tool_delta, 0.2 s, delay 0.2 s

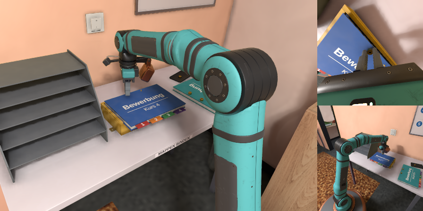R -94 541 900, 0 100 0, -21 0 98, 16. Base. Camera 641, 4 56 83, 100 -8 0

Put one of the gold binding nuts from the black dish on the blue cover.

R500500501500500613510 B500500500
